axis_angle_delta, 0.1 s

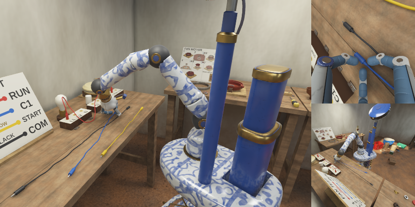R 565 125 12, 29 -53 -80, -39 70 -60, 22, tips 0 -19 132, 17 9 132, -17 9 132. Base. Camera -370 763 542, 64 -66 -39, -71 -70 3

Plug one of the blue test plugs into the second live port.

position: 0.1 -0.2 -0.5; rotation: -0.04 0.32 -0.95 0.3; gripper: 1.7; thumb: 0.0 0.4 0.0; index: -0.3 -0.2 0.0; middle: 0.3 -0.2 0.0
base: 0.0 0.0 0.0
